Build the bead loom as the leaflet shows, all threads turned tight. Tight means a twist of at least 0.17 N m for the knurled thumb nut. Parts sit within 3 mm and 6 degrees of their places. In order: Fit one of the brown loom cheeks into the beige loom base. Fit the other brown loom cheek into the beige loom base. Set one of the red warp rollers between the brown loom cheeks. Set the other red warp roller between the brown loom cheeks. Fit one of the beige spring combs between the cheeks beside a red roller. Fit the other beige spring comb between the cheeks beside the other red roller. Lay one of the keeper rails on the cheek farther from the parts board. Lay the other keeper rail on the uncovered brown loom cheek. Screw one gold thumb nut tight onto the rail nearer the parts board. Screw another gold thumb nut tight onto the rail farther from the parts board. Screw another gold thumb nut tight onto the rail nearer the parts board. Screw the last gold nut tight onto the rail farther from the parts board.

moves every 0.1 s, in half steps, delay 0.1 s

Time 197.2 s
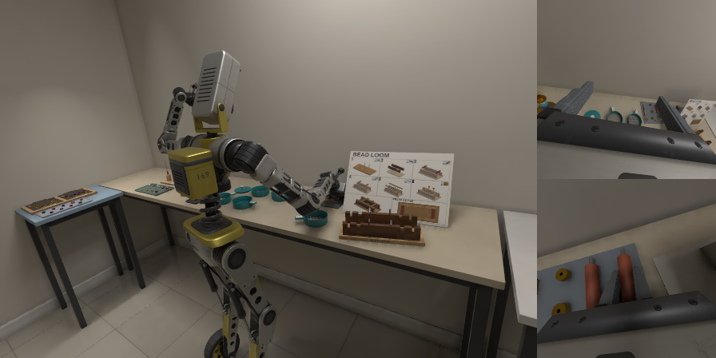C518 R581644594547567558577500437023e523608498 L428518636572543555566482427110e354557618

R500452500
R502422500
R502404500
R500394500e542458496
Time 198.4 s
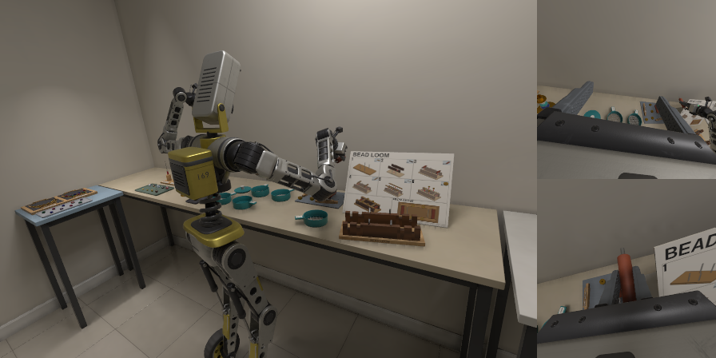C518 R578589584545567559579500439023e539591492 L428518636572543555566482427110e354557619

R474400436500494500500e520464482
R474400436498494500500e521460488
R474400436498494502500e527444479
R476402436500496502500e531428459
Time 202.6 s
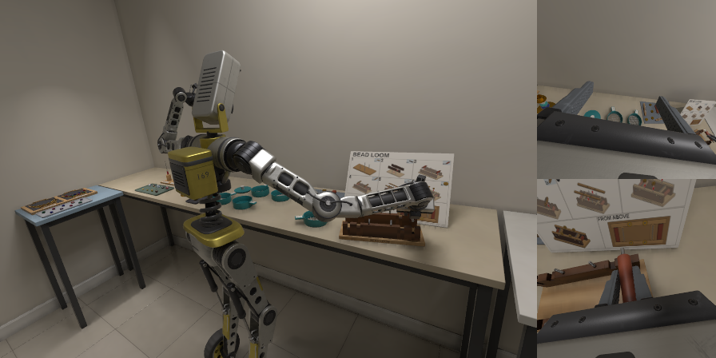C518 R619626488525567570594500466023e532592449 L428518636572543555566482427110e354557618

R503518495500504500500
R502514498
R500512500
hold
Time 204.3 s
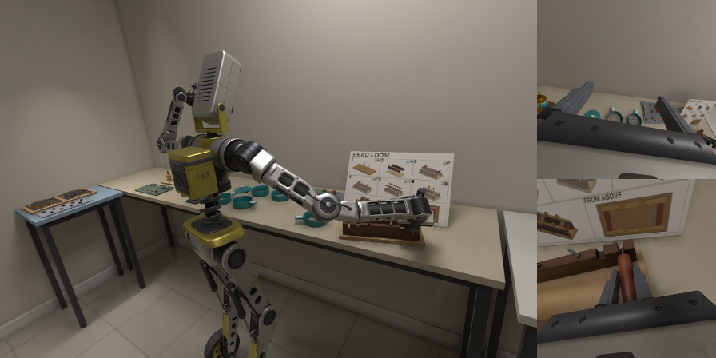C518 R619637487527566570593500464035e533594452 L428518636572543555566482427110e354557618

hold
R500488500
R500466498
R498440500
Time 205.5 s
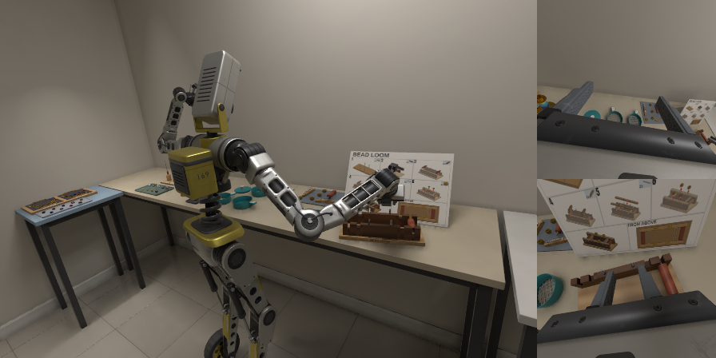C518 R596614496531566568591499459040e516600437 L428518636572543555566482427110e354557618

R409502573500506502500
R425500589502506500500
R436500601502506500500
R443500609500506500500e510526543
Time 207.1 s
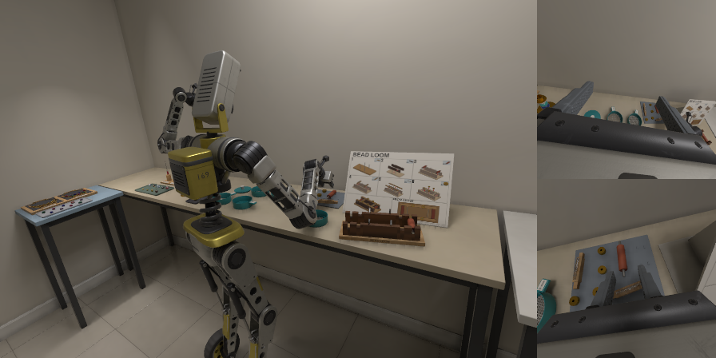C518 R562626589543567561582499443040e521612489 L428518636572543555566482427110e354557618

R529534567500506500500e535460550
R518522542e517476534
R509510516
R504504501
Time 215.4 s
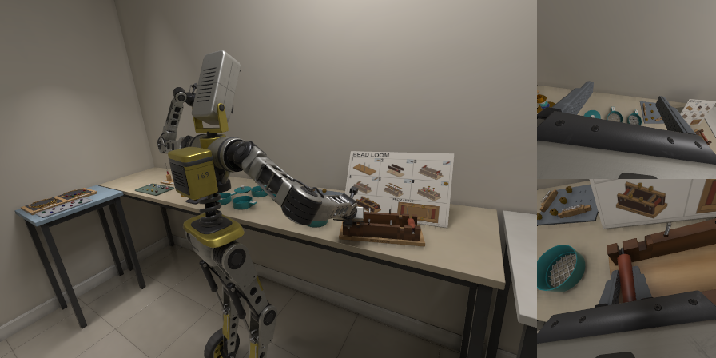C518 R567637507526566570594500465023e511573416 L427518636572543555566482427110e354557618

hold
hold
hold
R502494500
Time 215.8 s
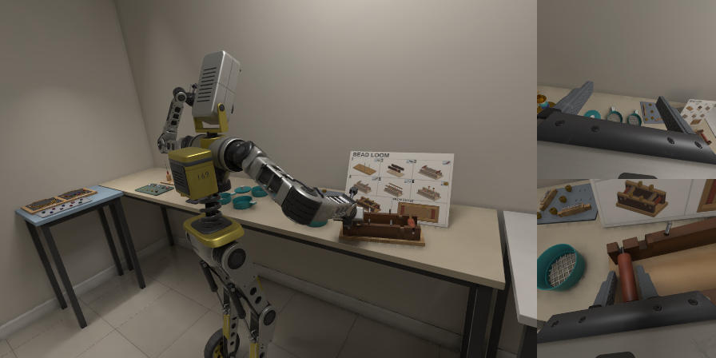C518 R567637507526566570594500465035e511573416 L428518636572543555566482427110e354557618

R502476500
R500454500
R498426500e473510490
R498404502e469526494
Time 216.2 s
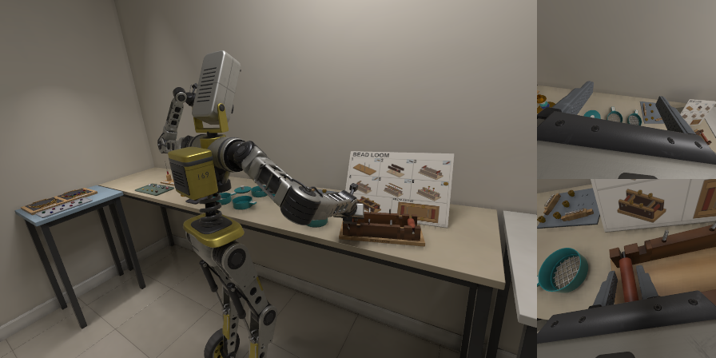C518 R567632507526566570594500465035e509573415 L428518636572543555566482427110e354557618

R500396502502500500500e478526500
R501400504506500501500
R505414515516500503500
R505432527527502508500
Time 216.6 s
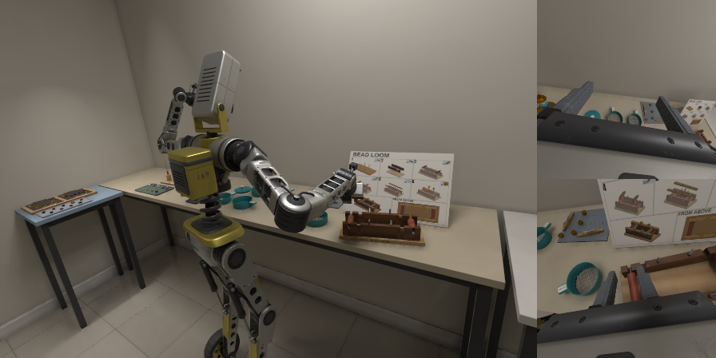C518 R567608507526564572593502465035e505578414 L428518636572543555566482427110e354557618

R508452540541506510500
R510466551551508512500
R515472558554510513500
R519476559556510516500
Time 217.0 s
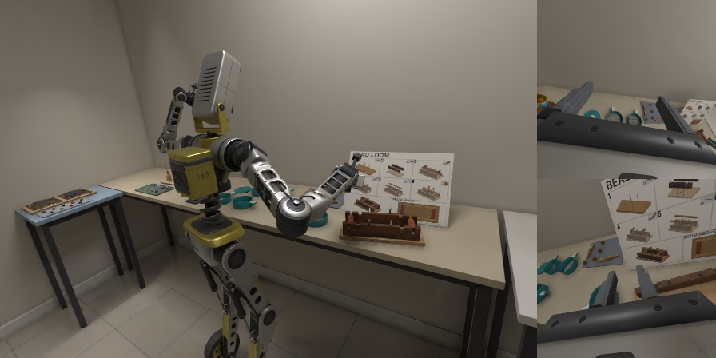C518 R568598517525541588591521464035e505585418 L428518636572543555566482427110e354557618

R520478561556512516500
R522478562552514517500
R521480566547514520500
R520486570543514521500
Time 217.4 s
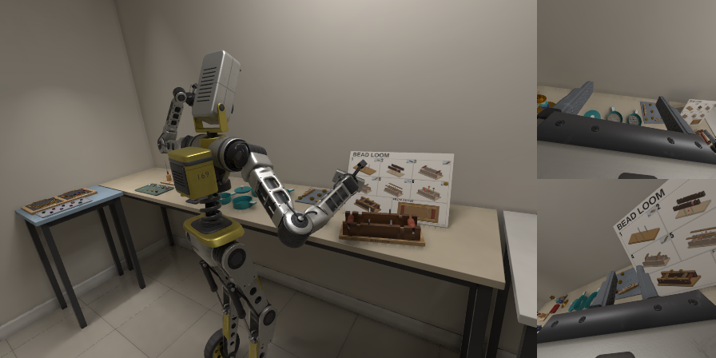C518 R573593530531507595583546469035e506600429 L428518636572543555566482427110e354557618

R517490575538512522500
R515494579534512523500
R509498588527510526500
R501502594521506527500
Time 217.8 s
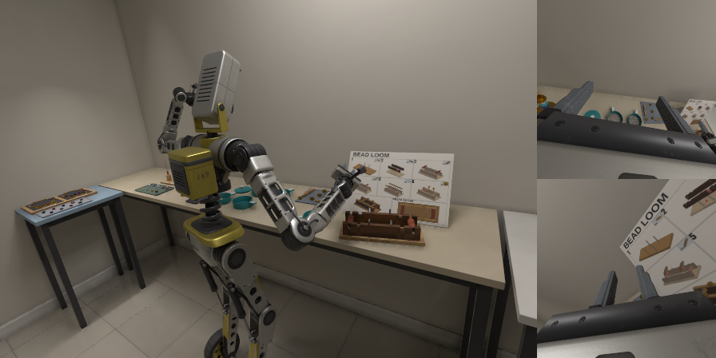C518 R576591545539489592572565477035e508608441 L428518636572543555566482427110e354557618

R492504598515504526500
R486506599510502522500
R477512601502498521500e579456555
R465516609496496522500e569462571
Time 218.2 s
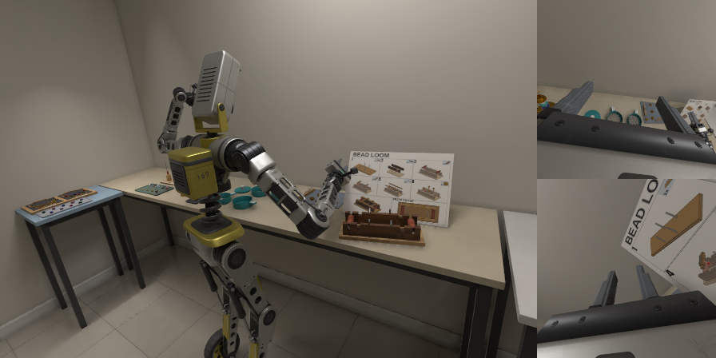C518 R575591567544485589558580485035e523604451 L428518636572543555566482427110e354557618

R452518615488492520500
R441520617482490517500
R432522611477488512500
R423524605472486507500
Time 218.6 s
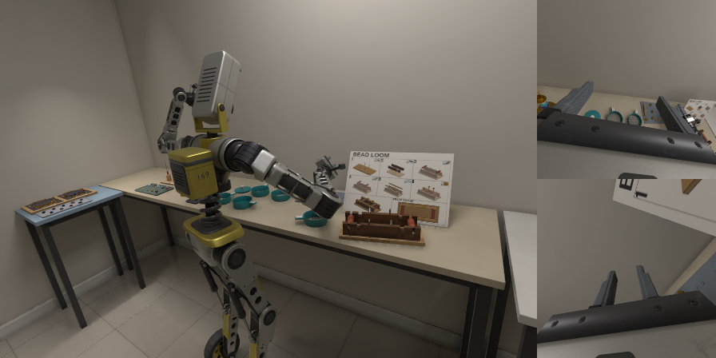C518 R565595591541497591547586482035e536596469 L428518636572543555566482427110e354557619

R420528594467484503500
R415530585464482499500
R420534569459484492500
R428538555456486487500
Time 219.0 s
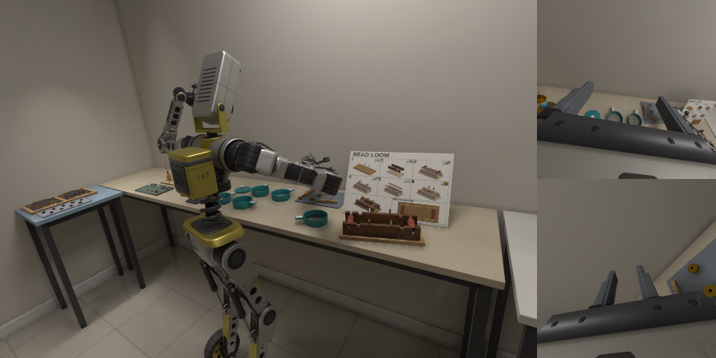C518 R545601614529523593550580465035e543580495 L428518636572543555566482427110e354557619

R439540539451486482500
R450540524448486475500
R472538507447490471500
R489534492446494466500
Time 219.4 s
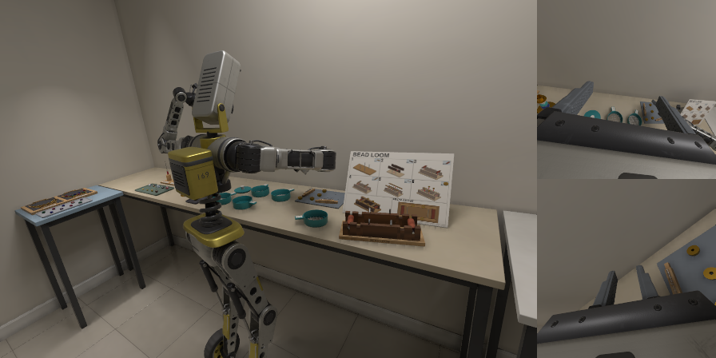C518 R533610622527551582565553446035e541564512 L428518636572543555566482427110e354557619

R506530481446498464500
R517530475448500463500
R519546477459500471500
R513566484475500483500
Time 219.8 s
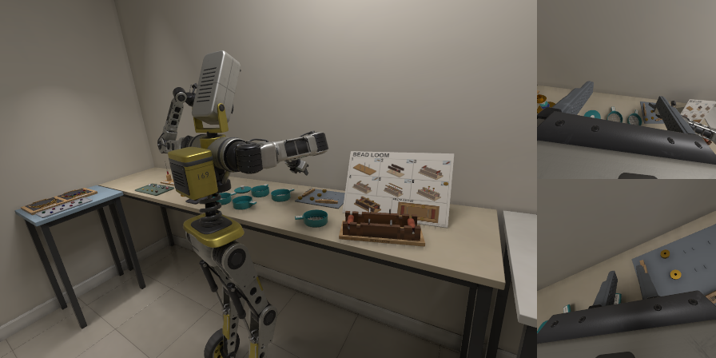C518 R535616618540567562575515435035e537555521 L428518636572543555566482427110e354557619

R506572491487500491500
R503560496
R500536500
hold
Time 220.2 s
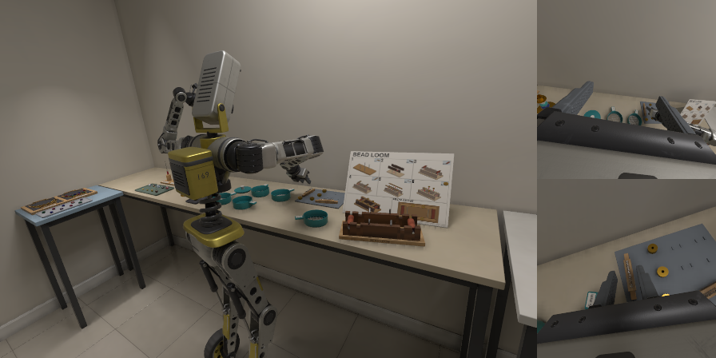C518 R537629616547571553575500434035e533561525 L428518636572543555566482427110e354557619

hold
R498500500
R500502502
R506514509
R515530517
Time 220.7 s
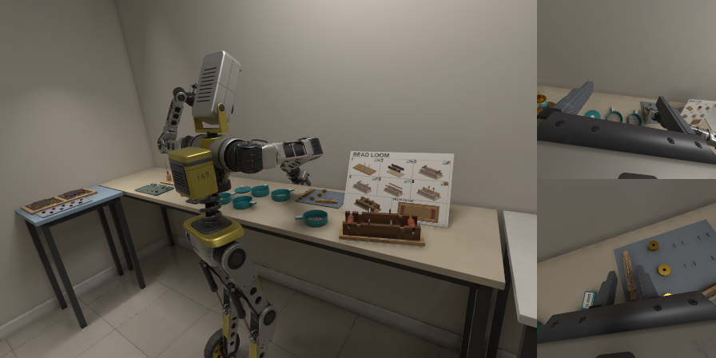C518 R537632616546571553575500434035e533563526 L428518636572543555566482427110e354557618

R516544520
R513550515
R507544507
R504532503
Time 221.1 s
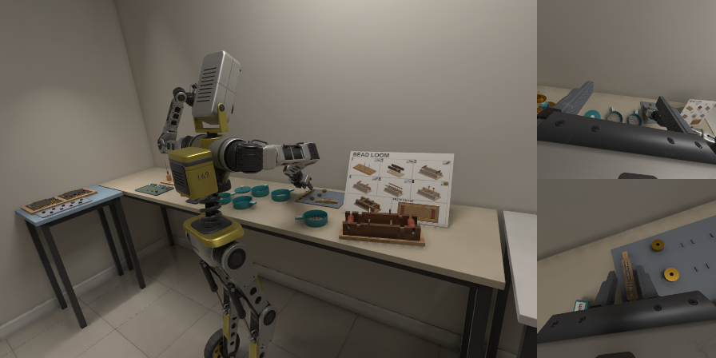C518 R540640620546571553575500434035e529568528 L428518636572543555566482427110e354557619

R500516500
hold
hold
R500500500500500500465
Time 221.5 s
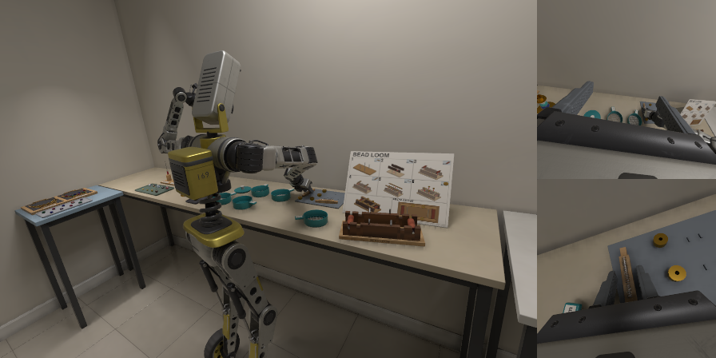C518 R540644620546571553575500434035e528571529 L428518636572543555566482427110e354557619

hold
hold
hold
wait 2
R500484500
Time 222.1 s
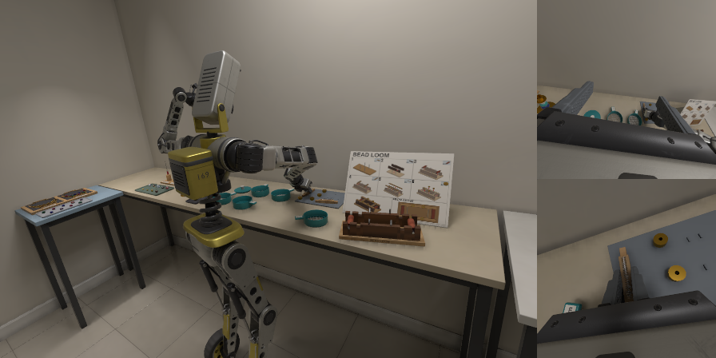C518 R540644620546571553575500434017e528571529 L428518636572543555566482427110e354557619

R500464500e511472498
R502436500e518452493
R500422500e518446493
R502430498
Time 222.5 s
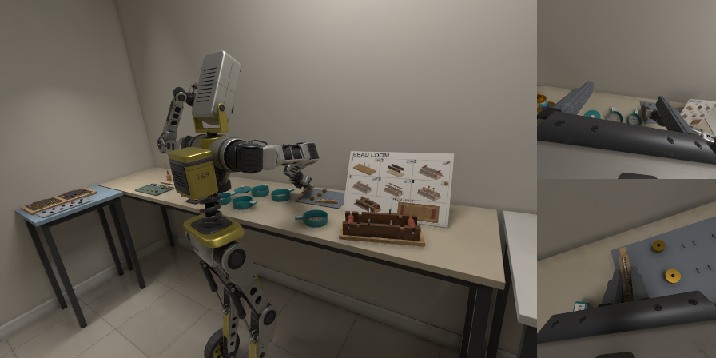C518 R540637620546571554575500434017e530566528 L428518636572543555566482427110e354557619

R500452500
R500476500
hold
hold
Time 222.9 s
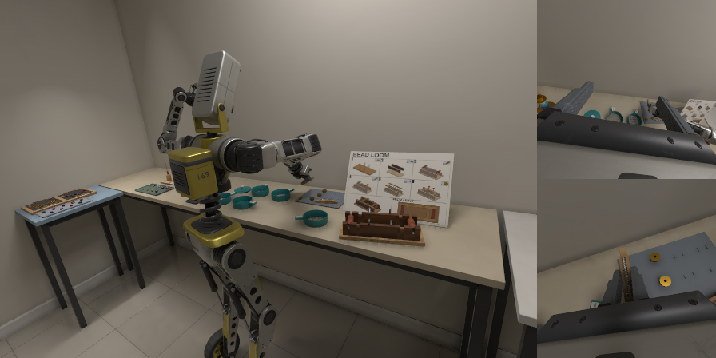C518 R540626620546571553575500434017e532558527 L428518636572543555566482427110e354557618

hold
R500478500
R500450500
R500420500
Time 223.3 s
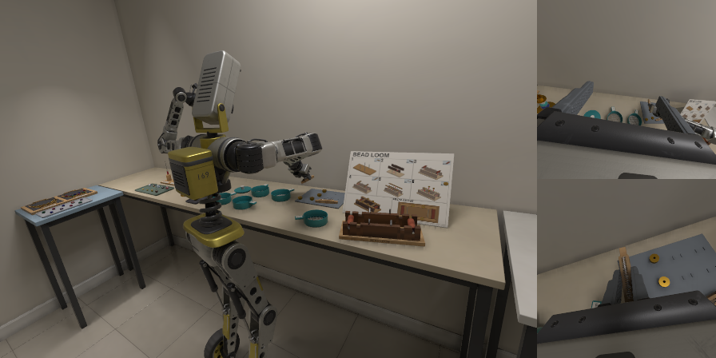C518 R540622620547570553575500434017e533557526 L428518636572543555566482427110e354557618

R500400500
R502392502502500500500
R501394506506500501500
R507404514517498506500e508456479
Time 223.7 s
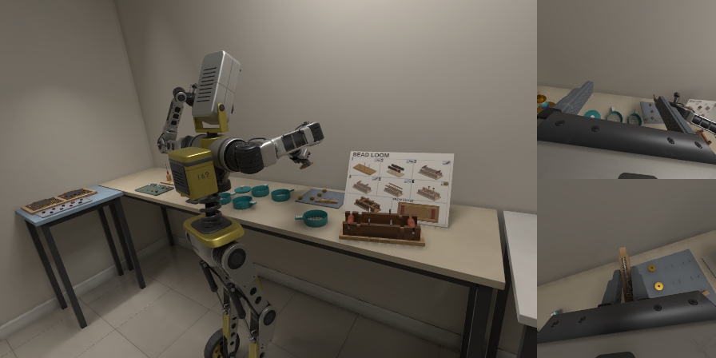C518 R540598621546570555575502434017e535544523 L428518636572543555566482427110e354557618

R513414525529496510500
R523424535544494515500
R530430541556492518500
R541432531558492514500
